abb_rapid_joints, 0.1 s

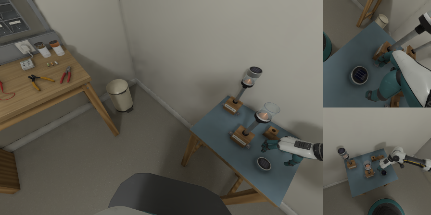R joints -7 70 103 98 -61 -56, 383 -416 823, 0 0 -100, 51 86 0, 74, tips 15 2 124, 24 91 126, 6 91 125, -10 40 66, -21 39 59. Torso joints 318. Base. Camera 93 12 1411, 60 15 -79, 23 -97 -2
MoveAbsJ [-6.9,70.1,103.0,98.1,-61.0,-56.0], vmax, fine, tool0;
g_MoveTo 74.0;
Set_thumb [15.4,2.4,124.2];
Set_index [24.0,91.4,125.7];
Set_middle [6.3,91.5,125.2];
Set_ring [-9.9,40.0,66.0];
Set_little [-21.0,39.4,59.3];
Set_torso [318.1];
Set_base [0.0,0.0,0.0];

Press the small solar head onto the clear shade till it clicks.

MoveAbsJ [-12.0,71.7,105.8,99.3,-57.4,-58.5], vmax, fine, tool0;
g_MoveTo 74.2;
Set_index [23.9,91.6,125.6];
Set_middle [6.3,91.7,125.2];
Set_ring [-10.0,39.9,65.9];
Set_little [-20.8,39.4,59.3];
Set_base [0.0,0.1,0.0];
